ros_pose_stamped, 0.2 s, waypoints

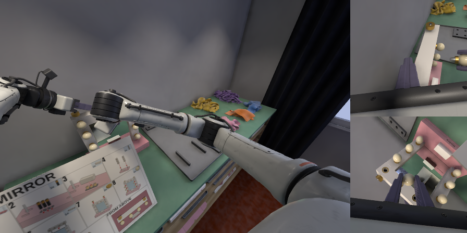R 648 -54 271, 79 -8 -61, -35 76 -55, 30. L 765 30 286, 48 -62 -61, -79 -61 0, 0. Base. Head -30 33. Camera 147 -44 567, 73 -42 -55, -50 -87 0
right_pose: {position: {x: 0.6485, y: -0.0537, z: 0.2708}, orientation: {x: -0.296, y: 0.848, z: -0.186, w: 0.399}}
right_gripper: {position: 0.0296}
left_pose: {position: {x: 0.7649, y: 0.0298, z: 0.2860}, orientation: {x: 0.806, y: -0.397, z: 0.394, w: 0.194}}
left_gripper: {position: 0.0000}
base: {forward: 0.0000, left: 0.0000, turn_left: 0.000}
head: {pan: -0.524, tilt: 0.577}

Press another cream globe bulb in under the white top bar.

right_pose: {position: {x: 0.6621, y: 0.0098, z: 0.2723}, orientation: {x: -0.219, y: 0.839, z: -0.178, w: 0.466}}
right_gripper: {position: 0.0002}
left_pose: {position: {x: 0.7611, y: 0.0271, z: 0.2794}, orientation: {x: 0.806, y: -0.400, z: 0.390, w: 0.195}}
base: {forward: -0.0003, left: -0.0002, turn_left: 0.000}
head: {pan: -0.515, tilt: 0.577}
